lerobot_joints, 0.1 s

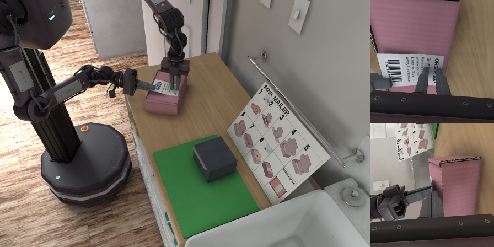R joints 10 20 -76 98 73 -22 -78, 486 -37 83, 98 -1 -17, -17 0 -98, 0. L joints 90 3 -111 55 -65 18 55, 577 -12 82, -2 -17 -98, 100 -2 -2, 13. Torso joints 748. Base. Camera 784 -930 885, -12 66 -74, 98 17 0
{"right_j1.pos": 10.0, "right_j2.pos": 19.5, "right_j3.pos": -76.1, "right_j4.pos": 98.3, "right_j5.pos": 72.8, "right_j6.pos": -21.6, "right_j7.pos": -77.8, "right_grip.pos": 0, "left_j1.pos": 89.7, "left_j2.pos": 2.9, "left_j3.pos": -110.5, "left_j4.pos": 54.7, "left_j5.pos": -65.1, "left_j6.pos": 18.1, "left_j7.pos": 54.7, "left_grip.pos": 12, "t1.pos": 748.4, "forward.pos": 0.0, "left.pos": 0.0, "turn_left.pos": 0.0}

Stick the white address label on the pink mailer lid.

{"right_j1.pos": 8.6, "right_j2.pos": 19.2, "right_j3.pos": -74.5, "right_j4.pos": 98.5, "right_j5.pos": 71.6, "right_j6.pos": -20.6, "right_j7.pos": -78.4, "right_grip.pos": 14, "left_j1.pos": 89.2, "left_j2.pos": 2.6, "left_j3.pos": -110.8, "left_j4.pos": 54.0, "left_j5.pos": -64.9, "left_j6.pos": 18.3, "left_j7.pos": 54.4, "left_grip.pos": 12, "t1.pos": 748.8, "forward.pos": -0.1, "left.pos": 0.0, "turn_left.pos": 0.0}
